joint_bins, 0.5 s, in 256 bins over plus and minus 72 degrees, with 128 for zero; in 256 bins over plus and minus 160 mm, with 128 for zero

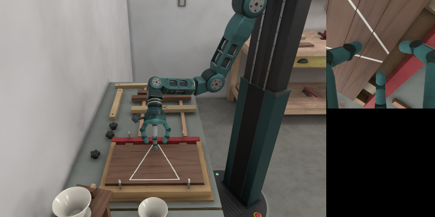R joints 15 15 83 54 -84 104, 510 14 72, 12 23 -96, -45 -85 -26, 71, tips 0 -43 152, 38 22 153, -38 22 153. Torso joints 811. Base. Camera 867 758 739, -40 -76 -52, -88 47 -1

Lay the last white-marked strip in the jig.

131 120 141 126 129 123 105 128 132 128 125 125 128 131 126 128 128 128 128 128
